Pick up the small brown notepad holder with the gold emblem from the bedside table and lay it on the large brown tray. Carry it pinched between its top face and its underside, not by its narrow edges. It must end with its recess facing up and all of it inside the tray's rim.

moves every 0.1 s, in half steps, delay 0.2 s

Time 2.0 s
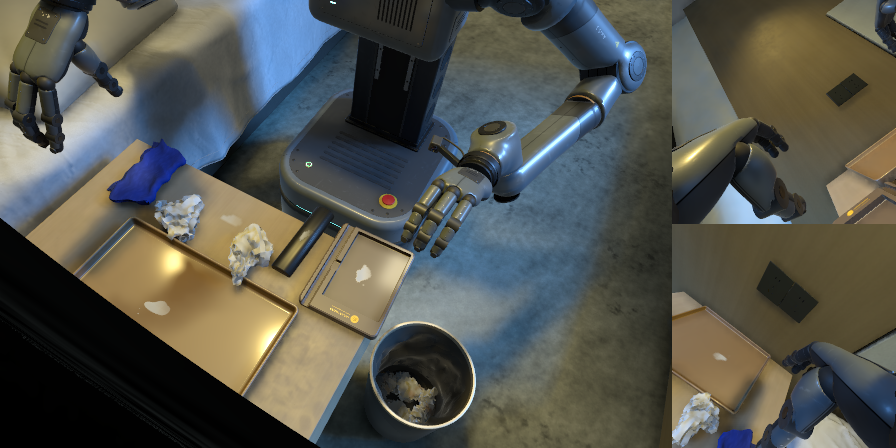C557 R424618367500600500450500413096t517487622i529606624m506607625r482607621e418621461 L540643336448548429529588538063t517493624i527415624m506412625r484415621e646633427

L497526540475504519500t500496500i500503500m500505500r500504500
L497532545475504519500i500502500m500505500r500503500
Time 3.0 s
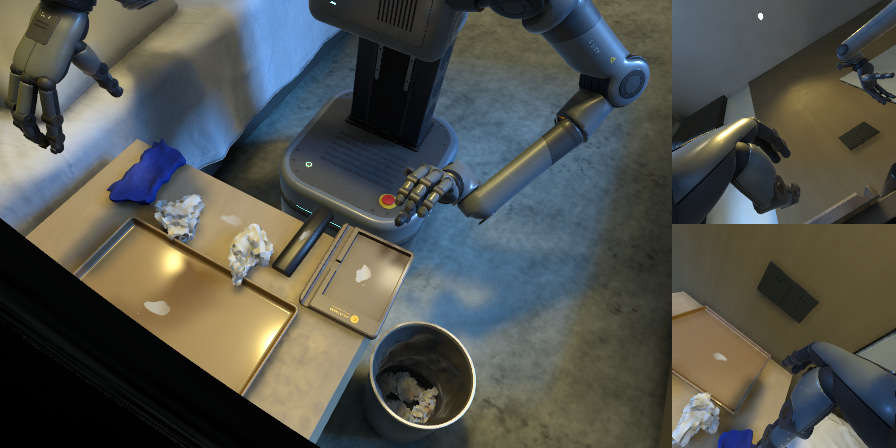C557 R424618367500600500450500413096t517487622i529606624m506607625r482607621e418621461 L540663361438502421501600502039t517480623i526426624m506424624r485425621e641640424

L498554501498500501500t499500500i500500501m500501500e476522475
L498534501t499500500m500501500e485512481
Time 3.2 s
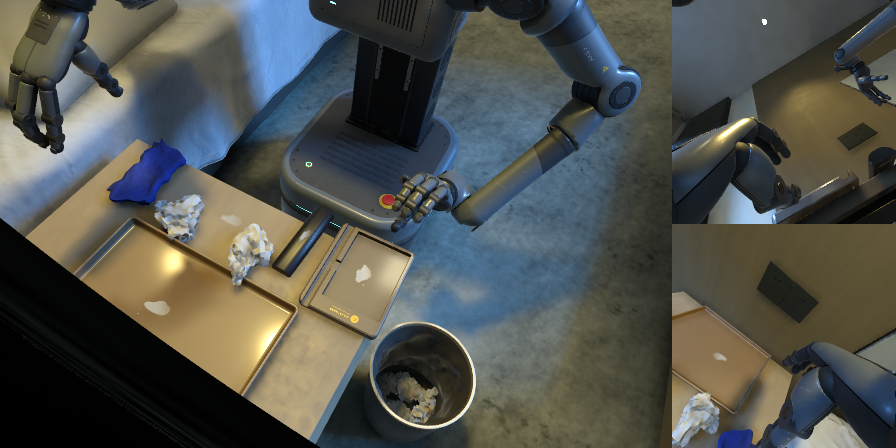C557 R424618367500600500450500413096t517487622i529606624m506607625r482607621e418621461 L540670362438500421500600501037t517479624i526427624m506426625r485426621e638644421

Li500499500
Lt500501500
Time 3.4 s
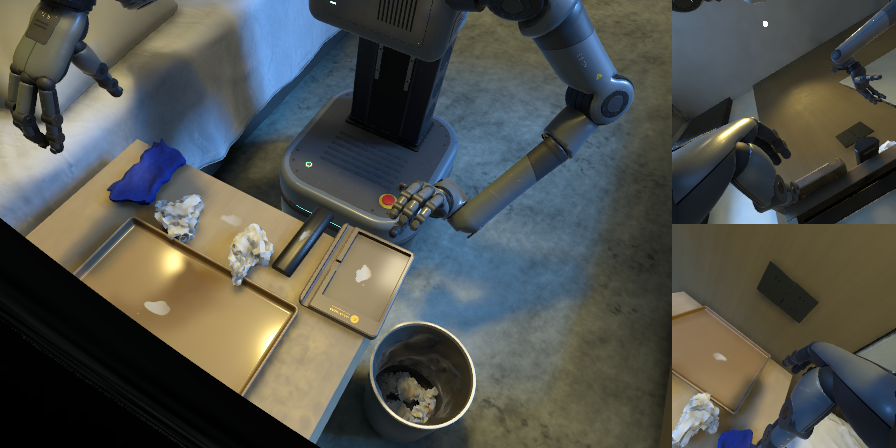C557 R424618367500600500450500413096t517487622i529606624m506607625r482607621e418621461 L540674362438499421499600500036t517479623i526427625m506426625r485427621e636645419

hold
L500500497r500501500
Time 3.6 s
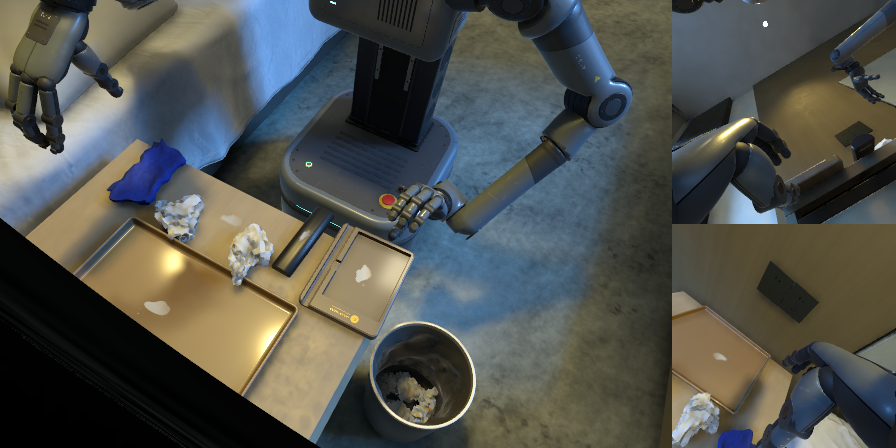C557 R424618367500600500450500413096t517487622i529606624m506607625r482607621e418621461 L539674362438500421499600500036t516479623i526427625m506427625r485427621e636645419

L495500486t500499500i500501500m500501500
L485502471m500502500r500502500
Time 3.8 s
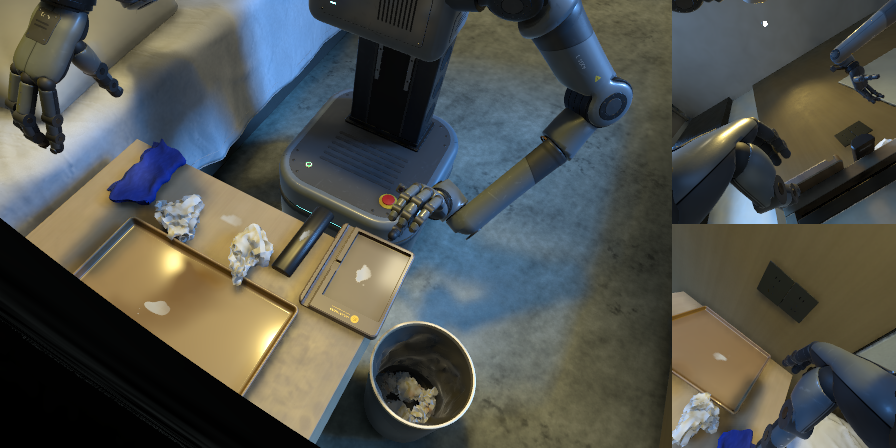C557 R424618367500600500450500413096t517487622i529606624m506607625r482607621e418621461 L539674361438500421500600500037t516480623i526427625m506427625r485427621e636645419

L478502461t501497500m500501500
L477500460t500499500i500501500m500501500
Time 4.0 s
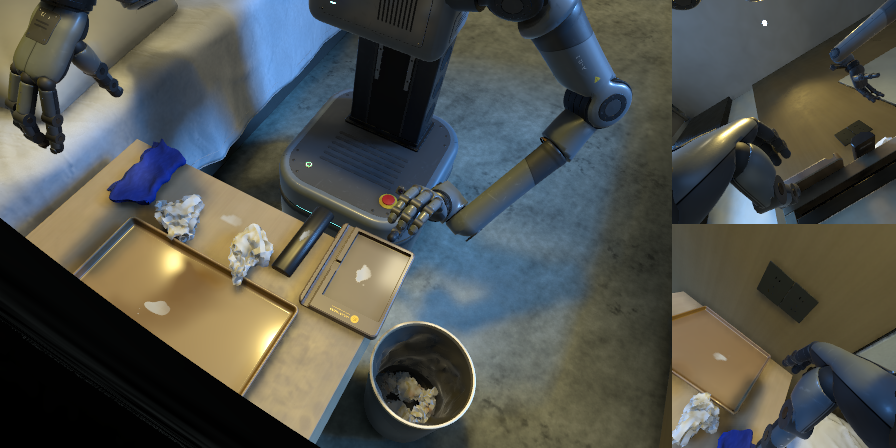C557 R424618367500600500450500413096t517487622i529606624m506607625r482607621e418621461 L538675359438500421500600500035t517479623i526427625m506428625r485428621e635646417

L479500466r500502500
L484500472t500494499i500504499m500503499r500505500
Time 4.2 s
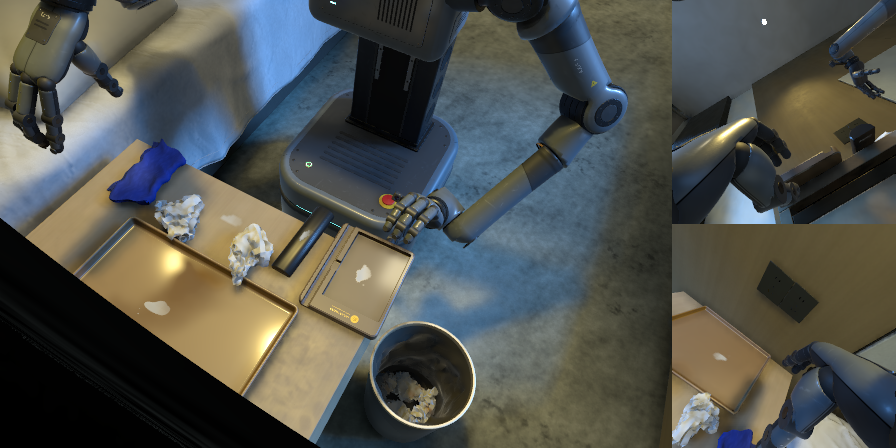C557 R424618367500600500450500413096t517487622i529606624m506607625r482607621e418621461 L535675354438500421500600500033t517478623i526428625m506428625r485429621e632648415

L490500480t500497500i500503500m500504500r500503500
L494500489t500496500i500504500m500505500r500505500
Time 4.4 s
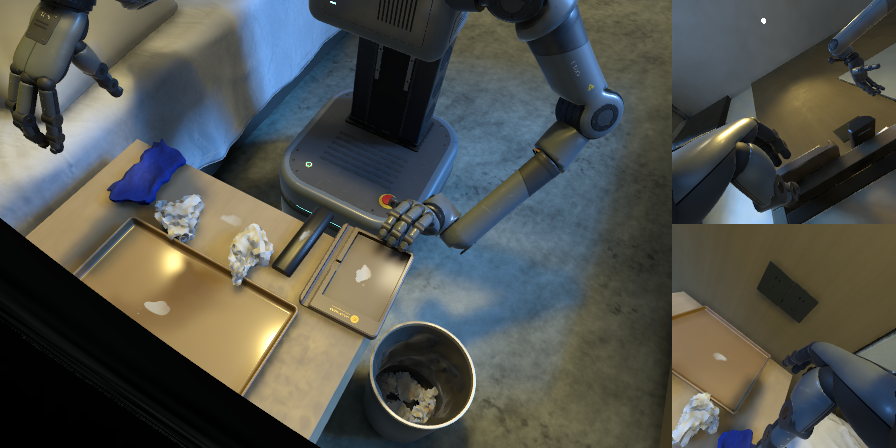C557 R424618367500600500450500413096t517487622i529606624m506607625r482607621e418621461 L533675351438500421500600500032t517477623i526429624m506429625r485431621e631649413

L498502497t500498501i500503501m500504501r500505500
L499502498t500497500i500504500m500505500
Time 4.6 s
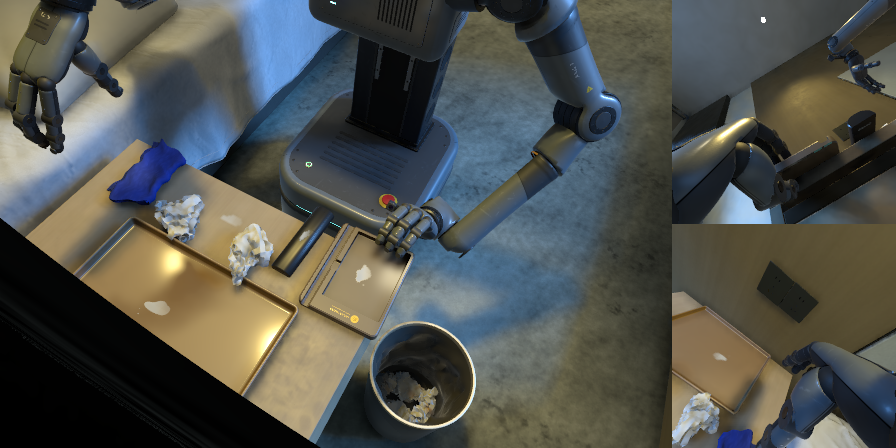C557 R424618367500600500450500413096t517487622i529606624m506607625r482607621e418621461 L533675350438500421500600500026t517474623i526431624m506432625r486433621e630649412

L500504500t500496500i500505500m500505500r500505500
L500504500t500496500i499505500m500506500r500505500
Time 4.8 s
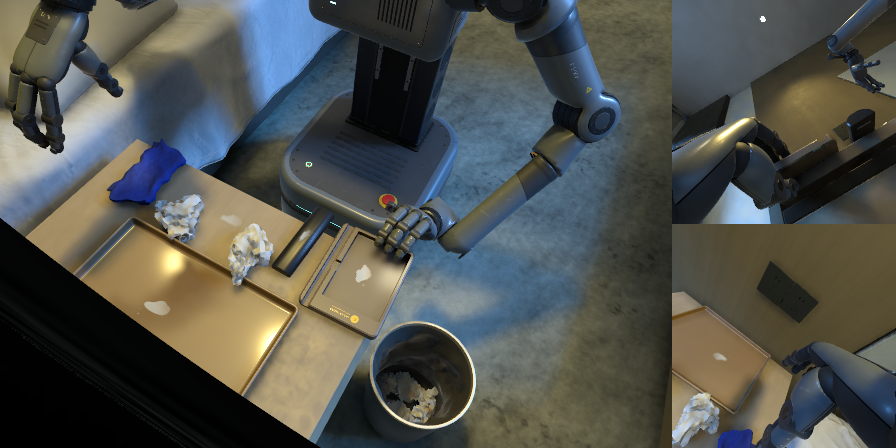C557 R424618367500600500450500413096t517487622i529606624m506607625r482607621e418621461 L533675350438500421500600500022t517473624i525433625m506435625r486436621e630649412

L500504500t500496500i500505500m500505500r500505500
Lt500496500i500505500m500506500r500505500
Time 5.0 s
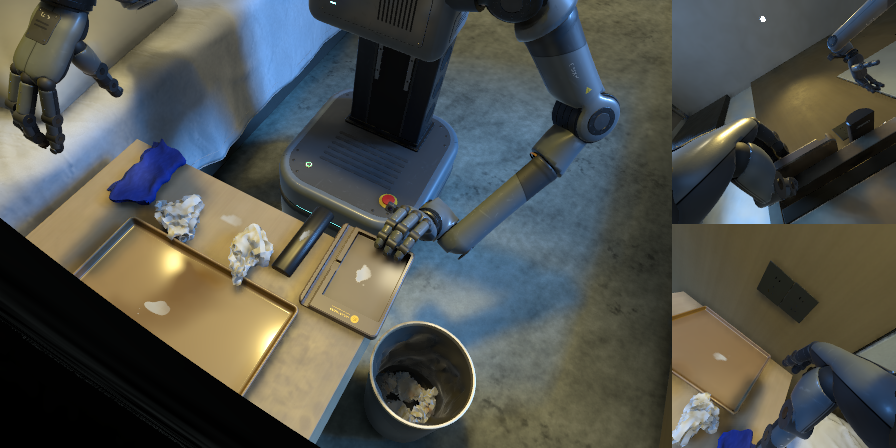C557 R424618367500600500450500413096t517487622i529606624m506607625r482607621e418621461 L533675350438500421500600500015t517470624i525437625m506439625r486440621e630650412

L500502500t500496500i499505500m500506500r500505500
Lt500496500i500505500m500506500r500505500
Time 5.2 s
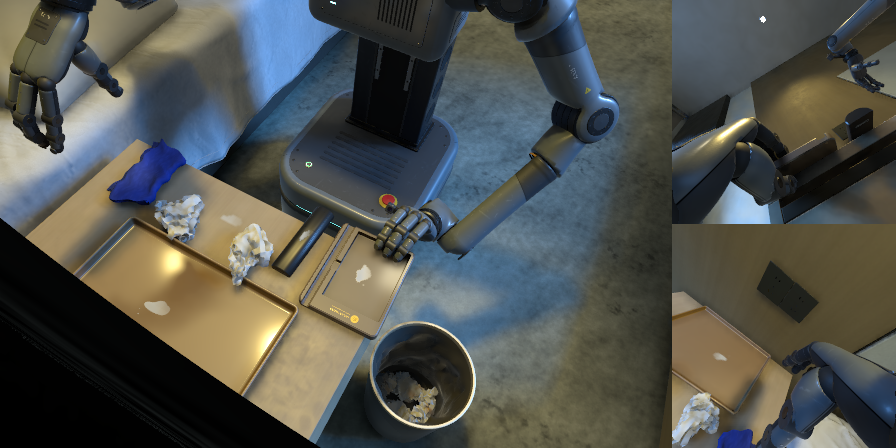C557 R424618367500600500450500413096t517487622i529606624m506607625r482607621e418621461 L533676350438500421500600500010t517467623i525440625m506442625r487443621e630650412

Lt500496500i499506500m500501499r500500499
Lt500496500i500501500m500500499r500499499
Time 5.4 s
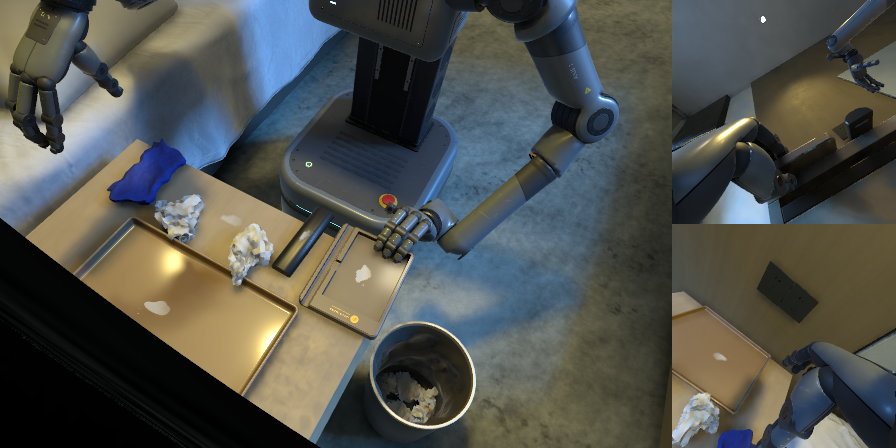C557 R424618367500600500450500413096t517487622i529606624m506607625r482607621e418621461 L533676350438500421499600500006t517466624i524442625m506444626r487444622e629650412

Lt500495500
L500498500t500497499i500506498m500503499
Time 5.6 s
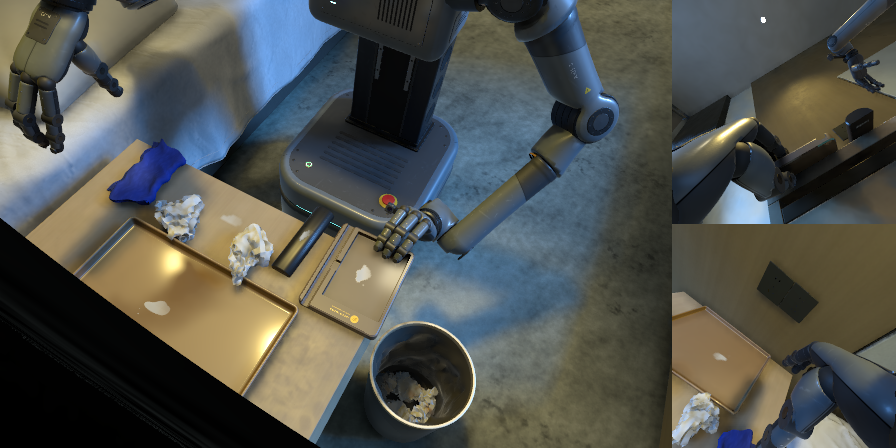C557 R424618367500600500450500413096t517487622i529606624m506607625r482607621e418621461 L533676350438500421499600500004t517463624i524442626m506443625r487443621e630650412

L500490500t501492497i499511497m500506498r500501500
L500474500t502485494i499513495m500507497
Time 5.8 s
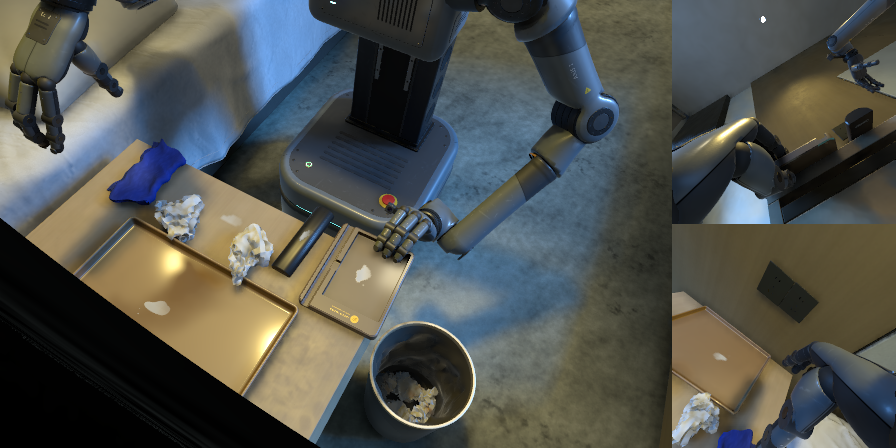C557 R424618367500600500450500413096t517487622i529606624m506607625r482607621e418621461 L533675350438500421500600500003t517463624i524444625m506444625r487443621e630650412

L500456500500500497500t502481493r500502499
L496436498504500495500e529472505
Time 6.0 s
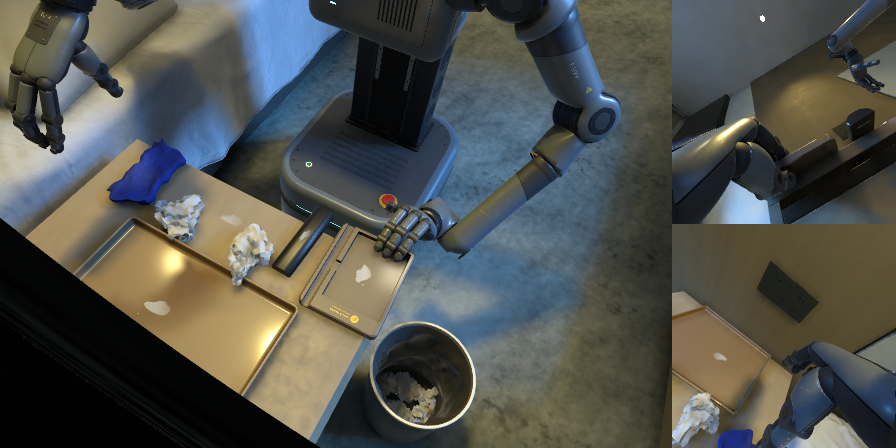C557 R424618367500600500450500413096t517487622i529606624m506607625r482607621e418621461 L533672350438501421500600501001t516464624i524447624m506446624r487444621e631649412

L491420494508500494500i499508497
L480410487511500492500t503481493m500505498r500501500
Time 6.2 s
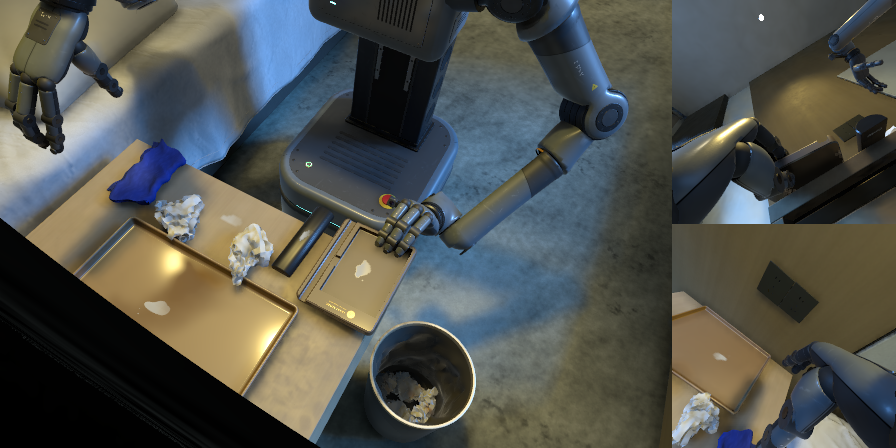C557 R424618367500600500450500413096t517487622i529606624m506607625r482607621e418621461 L532667349438503421502600502001t516464623i524447624m506446624r487444620e634646413

L469406483514500489500
L454416480518500487500
